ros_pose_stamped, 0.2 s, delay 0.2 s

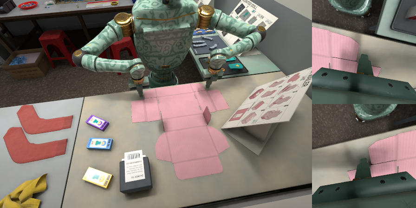R 400 -201 21, -1 0 -100, -1 100 0, 0. L 397 229 19, 0 0 -100, 1 100 0, 0. Base. Camera 989 -172 681, -60 6 -79, 15 99 -3
right_pose: {position: {x: 0.3998, y: -0.2007, z: 0.0213}, orientation: {x: 0.006, y: -1.000, z: 0.000, w: 0.003}}
right_gripper: {position: 0.0000}
left_pose: {position: {x: 0.3970, y: 0.2292, z: 0.0191}, orientation: {x: 0.005, y: 1.000, z: -0.001, w: 0.001}}
left_gripper: {position: 0.0000}
base: {forward: 0.0000, left: 0.0000, turn_left: 0.000}

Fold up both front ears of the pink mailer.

right_pose: {position: {x: 0.3995, y: -0.1867, z: 0.0116}, orientation: {x: 0.002, y: -1.000, z: -0.001, w: 0.002}}
left_pose: {position: {x: 0.3972, y: 0.2144, z: 0.0091}, orientation: {x: 0.006, y: 1.000, z: -0.001, w: 0.002}}
base: {forward: -0.0001, left: 0.0002, turn_left: 0.001}
